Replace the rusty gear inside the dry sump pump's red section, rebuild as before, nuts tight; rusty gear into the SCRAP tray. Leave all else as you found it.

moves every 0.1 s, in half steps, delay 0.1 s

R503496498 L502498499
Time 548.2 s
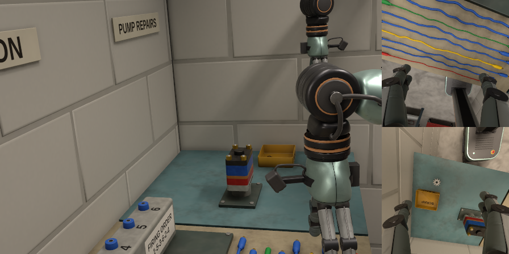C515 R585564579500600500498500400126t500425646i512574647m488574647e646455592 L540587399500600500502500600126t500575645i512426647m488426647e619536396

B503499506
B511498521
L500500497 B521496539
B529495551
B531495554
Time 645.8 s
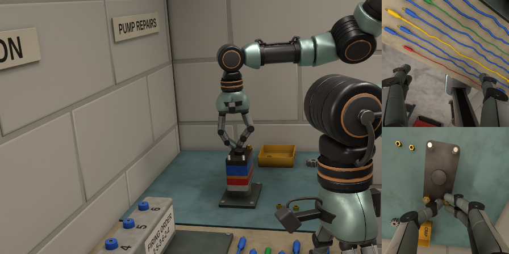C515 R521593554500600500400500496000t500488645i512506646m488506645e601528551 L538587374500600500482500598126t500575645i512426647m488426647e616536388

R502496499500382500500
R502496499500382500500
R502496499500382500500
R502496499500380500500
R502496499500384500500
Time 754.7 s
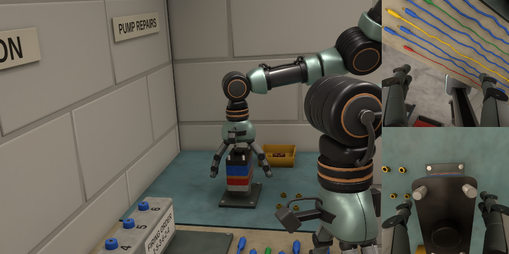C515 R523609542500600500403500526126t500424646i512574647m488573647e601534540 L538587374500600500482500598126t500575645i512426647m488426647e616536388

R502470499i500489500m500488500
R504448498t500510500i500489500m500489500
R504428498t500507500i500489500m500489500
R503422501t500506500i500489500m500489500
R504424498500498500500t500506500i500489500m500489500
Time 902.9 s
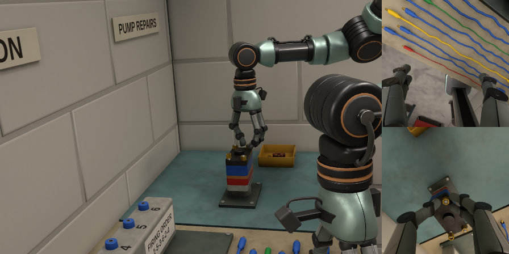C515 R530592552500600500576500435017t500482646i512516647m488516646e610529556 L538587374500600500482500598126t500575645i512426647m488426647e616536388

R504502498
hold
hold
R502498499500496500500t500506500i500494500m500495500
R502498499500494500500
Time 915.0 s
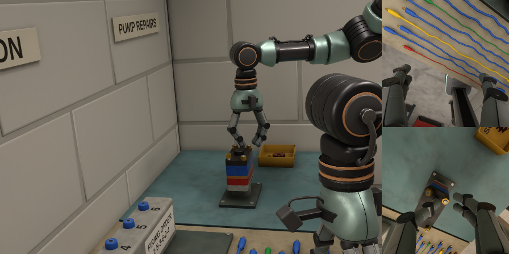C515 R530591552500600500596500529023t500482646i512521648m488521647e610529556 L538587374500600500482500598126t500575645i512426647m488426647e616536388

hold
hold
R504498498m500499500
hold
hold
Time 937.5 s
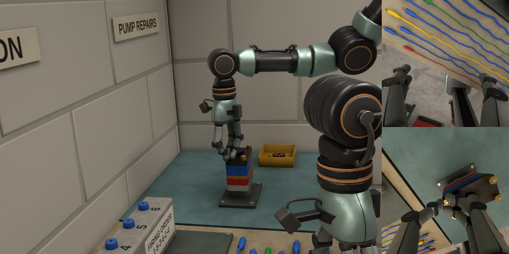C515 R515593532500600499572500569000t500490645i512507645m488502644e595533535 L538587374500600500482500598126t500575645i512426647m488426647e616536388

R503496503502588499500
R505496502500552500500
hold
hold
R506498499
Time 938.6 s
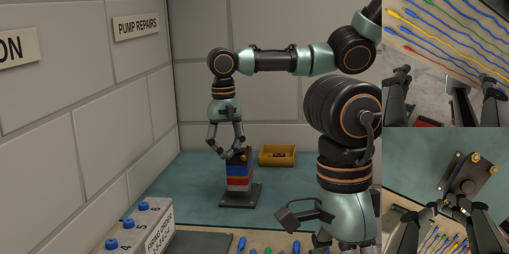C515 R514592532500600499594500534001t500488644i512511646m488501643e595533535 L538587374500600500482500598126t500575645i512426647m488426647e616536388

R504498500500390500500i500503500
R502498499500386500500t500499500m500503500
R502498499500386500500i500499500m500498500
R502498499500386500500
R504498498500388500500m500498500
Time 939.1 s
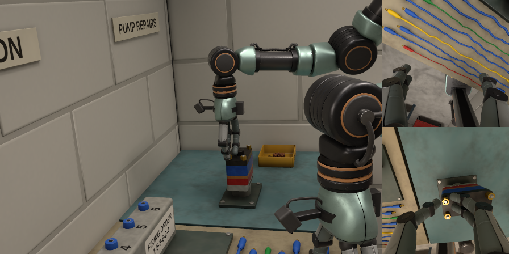C515 R515592533500600500523500597018t500482645i512517647m488518647e595533535 L538587374500600500482500598126t500575645i512426647m488426647e616536388

R504498498500386500500
R504498498500384500500
R503498501500386500500
R503498501499386498500
R503496501499386498500
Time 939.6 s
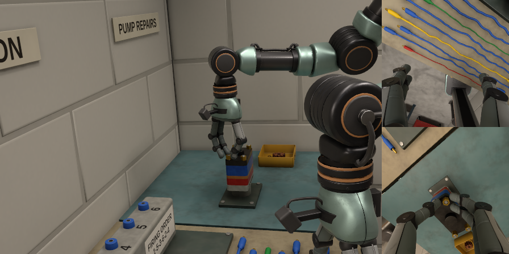C515 R515592532500600500427500568017t500482645i512516647m488517647e595533535 L538587374500600500482500598126t500575645i512426647m488426647e616536388

R502496499500388500500
R502498499500384500500
R504498500500386500500
R503496501498388501500
R503498501500386500500
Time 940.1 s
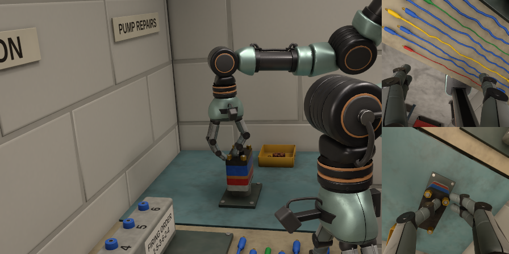C515 R515592533500600500405500469017t500482645i512516647m488517647e595533535 L538587374500600500482500598126t500575645i512426647m488426647e616536388

R502498499500386500500
R502498499500384500500
R500496500500386500500
R502498499500384500500
R502498499500386500500
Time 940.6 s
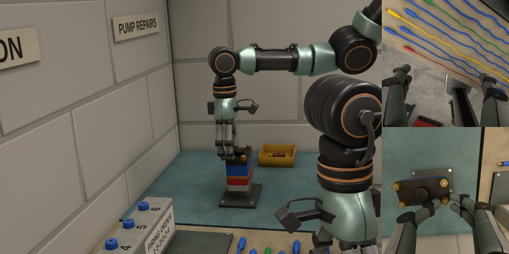C515 R515592533500600500481500402017t500482645i512516647m488517647e595533536 L538587374500600500482500598126t500575645i512426647m488426647e616536388

R502498499500388500500
R502496499500398500500
R502498499500410500500
R502502499500442500500
R502504499500470500500
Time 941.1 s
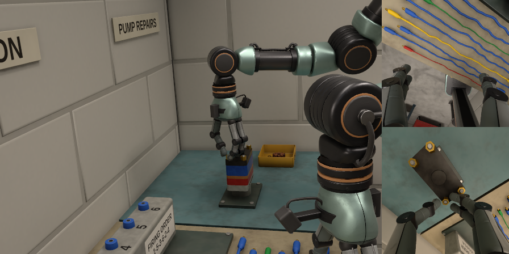C515 R515592533500600500570500429017t500482645i512516647m488517647e595533536 L538587374500600500482500598126t500575645i512426647m488426647e616536388

hold
hold
hold
R504498498500480500500t500505500i500495500m500494500
R504498498500462500500
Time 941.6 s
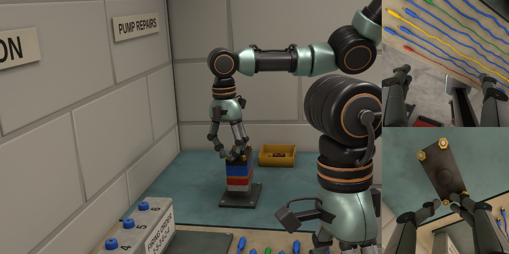C515 R515592533500600500579500439017t500482645i512516647m488517647e595533535 L538587374500600500482500598126t500575645i512426647m488426647e616536388

R502498499500472500500t500505500i500494500m500494500
Rt500505500i500494500m500494500
R502498499500502500500t500505500i500494500m500494500
R504498498500510500500t500501500i500494500m500494500
R504498498501536502500t500505498i500496498m500496498
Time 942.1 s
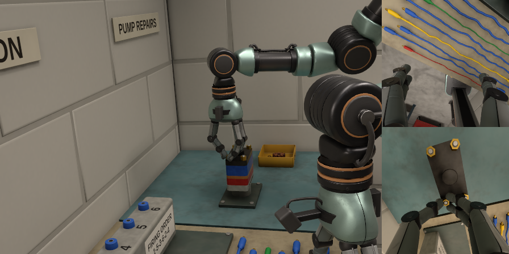C515 R515592533500600500588500453002t500489646i512508647m488508647e595532535 L538587374500600500482500598126t500575645i512426647m488426647e616536388

R504498498501568502500t500511495i500492496m500492496
R504498500500590500500t500515493i500491495m500490495
R504498500500604500500t500514494m500491496
R506496498500610500500
R506496493498610501500
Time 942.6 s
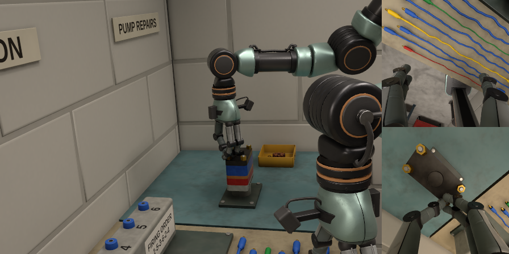C515 R515593534500600501542501409000t500493644i512503645m488499644e595533535 L538587374500600500482500598126t500575645i512426647m488426647e616536388

R505496491499608503500
R502496490499608503500
R502496488498612501500
R500496489498612501500i500499500m500499500
R498496490501612502500
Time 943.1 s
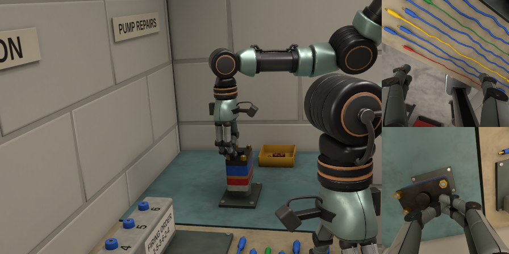C515 R516593534501600500445501417000t500495644i512497642m488496642e595533536 L538587374500600500482500598126t500575645i512426647m488426647e616536388

R496494491501610502500
R494494492499612503500t500509496
R493496494499610503500
R494496496501608502500t500510495
R494496496501610502500i500500501m500499500
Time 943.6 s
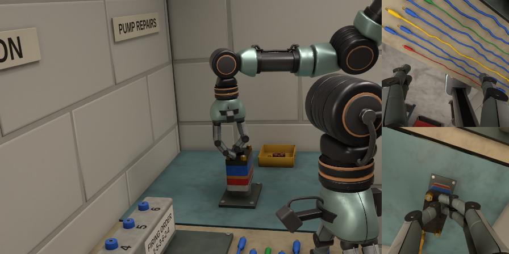C515 R516593533501600500400501505000t500496644i512496642m488495642e595533535 L538587374500600500482500598126t500575645i512426647m488426647e616536388

R492494497501610502500
R491494500501608502500i500499500
R493496503502612504500
R493496505502612504500
R496496506501610502500
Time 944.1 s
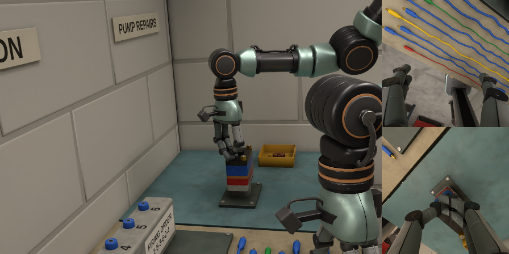C515 R516593531500600500462500592000t500497644i512495642m488495643e595533535 L538587373500600500482500598126t500575645i512426647m488426647e616536388

R497496508501610502500t500510496
R500496509503610501500
R500496511502612499500
R503496512502610499500t500510495
R505498511502608499500m500499499
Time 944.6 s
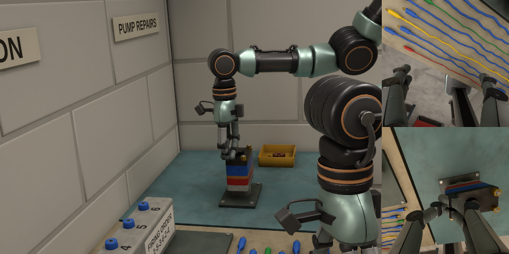C515 R514593531500600499559501581000t500497644i512495642m488495643e595533535 L538587373500600500482500598126t500575645i512426647m488426647e616536388

R507498512502598499500
R507500512502586499500
R509500511502552499500
Ri500499500
Rt500509495m500499500
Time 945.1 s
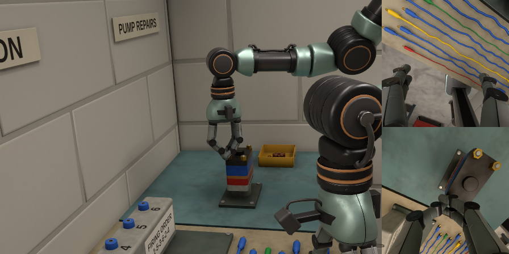C515 R513592531499600499597501525000t500497644i512495642m488495643e594533535 L538587373500600500482500598126t500575645i512426647m488426647e616536388

Rt500504498i500503502m500502502
Rt500502499i500504502m500504502
R510506509t500499501i500507503m500507503
Rt500496501i500510503m500510503
R507506506501492497500t500490501i500515503m500515503
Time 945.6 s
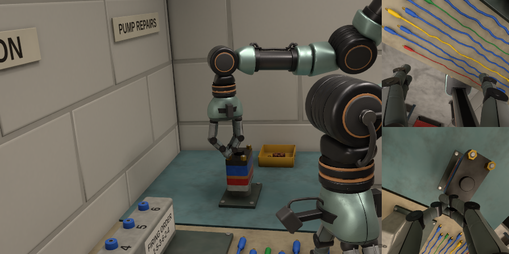C515 R514591532499600500597501523000t500497644i512496643m488496643e595533535 L538587374500600500482500598126t500575645i512426647m488426647e616536388

R507504506501462497500t500485502i500520504m500520504
R509500505501428497500t500485502m500520504
R508498503500404500500t500485503i500519505
R507502501500392500500i500516505m500509502
R507502501500388500500i500515505
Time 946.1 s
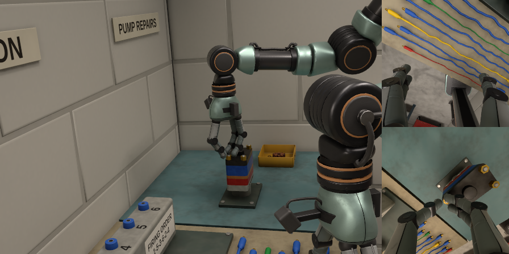C515 R515591532499600500570501572012t500483645i512508643m488515646e595533535 L538587374500600500482500598126t500575645i512426647m488426647e616536388

R504502500500384500500t500500501i500510503m500501500
R502498499500384500500t500501500i500501500
R502496499500386500500t500501500i500497499
R503496501500386500500t500501500i500496499m500499500
R503496501500386500500
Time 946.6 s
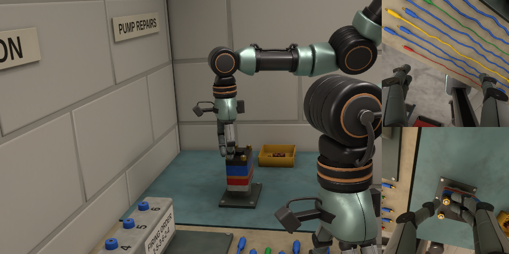C515 R515592532500600500482500598019t500482645i512519647m488517646e595533535 L538587374500600500482500598126t500575645i512426647m488426647e616536388

R503498501500386500500
R503498501500384500500
R503498501500384500500
R504498498500386500500
R504498498500384500500
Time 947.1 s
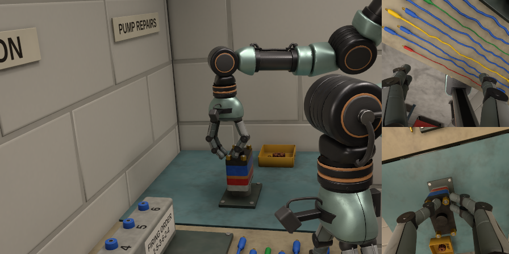C515 R515592533500600500405500532016t500483645i512516646m488516646e595533536 L538587374500600500482500598126t500575645i512426647m488426647e616536388

R502498499500384500500
R503496501500386500500
R502496499500384500500
R502498499500384500500
R500498500500386500500
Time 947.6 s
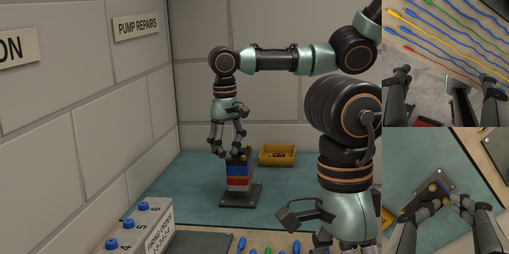C515 R515592533500600500426500432016t500483645i512516646m488516646e595533536 L538587374500600500482500598126t500575645i512426647m488426647e616536388

R502498499500388500500
R502498499500386500500
R502498499500388500500
R502496499500388500500
R502496499500398500500
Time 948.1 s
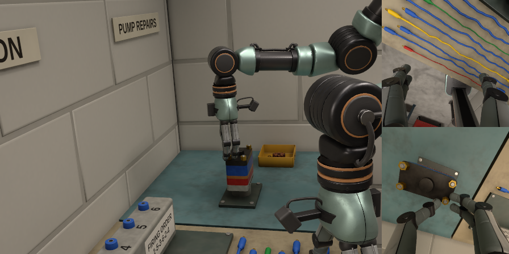C515 R515592533500600500524500403016t500483645i512516646m488516646e595533535 L538587374500600500482500598126t500575645i512426647m488426647e616536388

R502498499500412500500
R502502499500444500500
R502504499500472500500
R502502499500488500500
R502500499
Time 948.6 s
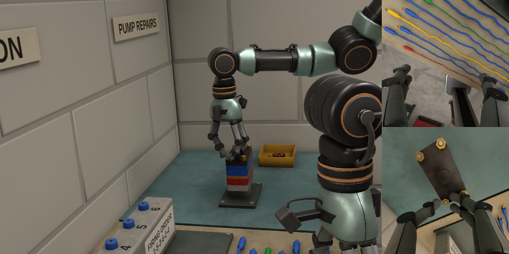C515 R515592533500600500578500438016t500483645i512516646m488516646e595533535 L538587374500600500482500598126t500575645i512426647m488426647e616536388

hold
hold
R504498498500492500500t500504500i500496500m500496500
R504498498500486500500t500505500i500495500m500495500
Rt500505500m500495500
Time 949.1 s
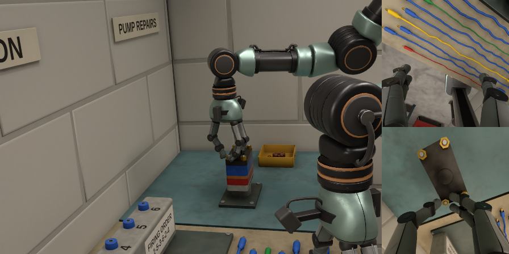C515 R515593533500600500581500442013t500485645i512514646m488514647e595533535 L538587374500600500482500598126t500575645i512426647m488426647e616536388

Rt500505500i500495500m500495500
R503498501500502500500t500500499i500495500m500495500
R503498501500510500500t500498500i500495500m500495500
R502498499500538500500i500495500m500495500
R502498499500568500500t500503499i500499499m500499499
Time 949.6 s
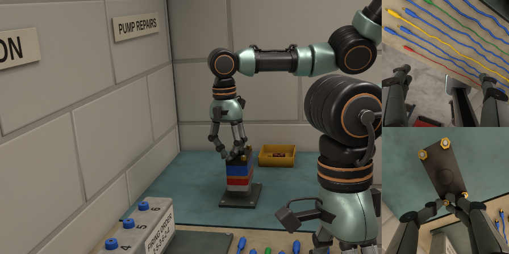C515 R515593533500600500579500438004t500487645i512507647m488507647e595533535 L538587374500600500482500598126t500575645i512426647m488426647e616536388

R502498499500592500500t500509497i500496498m500496498
R504498500501606502500t500514495i500493496m500493496
R504496500501610502500t500513495i500492497m500492497
R506496498500612500500i500493497
R505496496500614500500i500493497
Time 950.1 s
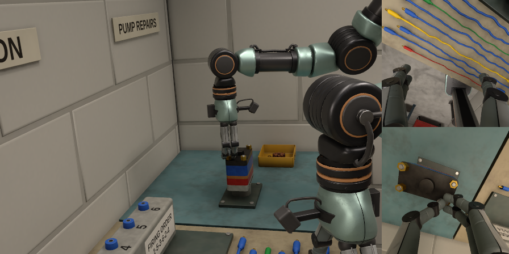C515 R515593534500600500490500401000t500492644i512504645m488500644e595533536 L538587374500600500482500598126t500575645i512426647m488426647e616536388

R504496494500614500500t500510495m500497499
R500496491499612503500
R499496492499612503500t500510496i500496499
R497496493501610502500
R495496493500614500500m500499500
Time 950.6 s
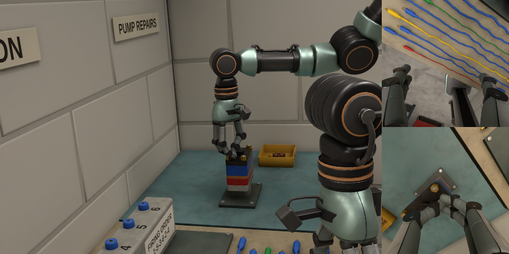C515 R516593534500600500413500450000t500494644i512498643m488497643e596533536 L538587374500600500482500598126t500575645i512426647m488426647e616536388

R494496492499614503500
R493496494499612503500
R492496497501614502500
R493496499501614502500t500510495i500499500m500499500
R494496501501612502500
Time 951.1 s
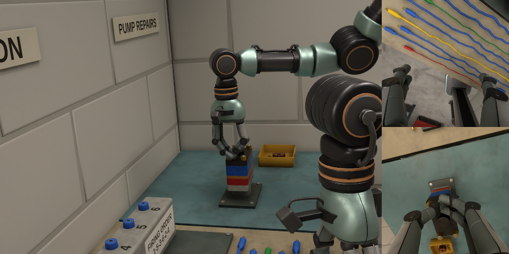C515 R516593532501600500414501551000t500494644i512497643m488496643e595533535 L538587374500600500482500598126t500575645i512426647m488426647e616536388

R493496503501612502500
R493496505503614501500t500511495m500499499
R496496506503612501500i500498499
R497498508501614502500
R500498509501612502500
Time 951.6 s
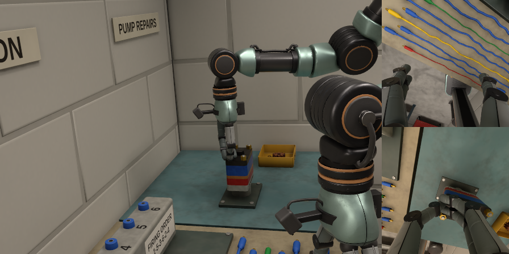C515 R515593531500600500500500600000t500494645i512496643m488496643e595533535 L538587373500600500482500598126t500575645i512426647m488426647e616536388

R502498510502614499500
R504498509502612499500
R504498509502602499500
R507500510502586499500
R508500509502552499500
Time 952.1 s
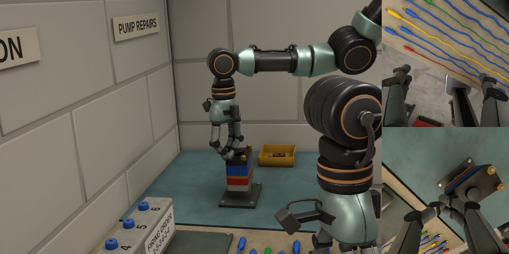C515 R514592531500600499583501555000t500494645i512496643m488496643e595533535 L538587373500600500482500598126t500575645i512426647m488426647e616536388

Rt500509496i500501501m500500501
Rt500505498i500504502m500503502
Rt500504498i500505502
Rt500504498m500503501
Rt500501499i500509503m500507502
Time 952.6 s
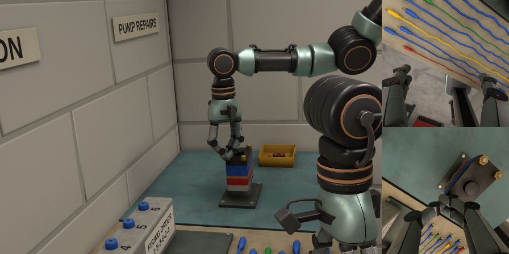C515 R514592531499600499591501542000t500493645i512496642m488497643e595533535 L538587374500600500482500598126t500575645i512426647m488426647e616536388

R510500509502498499500t500494500i500516504m500515503
R510500509502496499500t500490500i500521504m500519503
R509496507t500490501i500523505m500516503
R509486507i500527507m500511502
R507480501499498498500i500523506m500506501
